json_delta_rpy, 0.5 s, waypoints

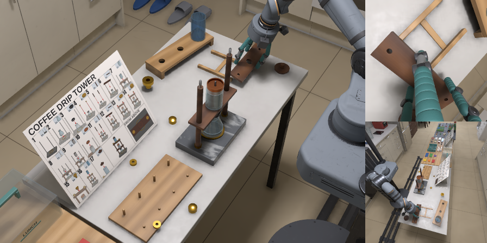R 555 -317 54, 28 -1 -96, 96 2 28, 81. Base. Camera -72 1065 1369, 37 -56 -74, -83 -55 0

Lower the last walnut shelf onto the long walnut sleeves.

{"arm": {"position": {"x": -85.0, "y": 120.4, "z": 117.9}, "rotation": {"roll": 0.0, "pitch": 6.2, "yaw": -0.2}, "grip": 0.59}}
